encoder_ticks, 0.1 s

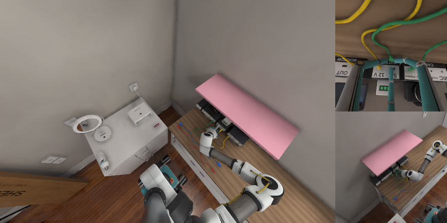R joints 98 21 -125 115 23 -76 56, 677 14 787, 76 -1 -65, 30 89 34, 24, tips 0 -18 200, 15 9 200, -17 10 200. Torso joints 254. Base. Camera 128 44 1759, 30 36 -88, 76 -65 0
3160,2285,625,3352,2313,1181,2687,24,0,-18,200,15,9,200,-17,10,200,254,0,0,2048

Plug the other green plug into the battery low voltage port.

3154,2287,623,3342,2320,1200,2672,24,0,-17,200,15,9,200,-17,10,200,254,0,0,2048
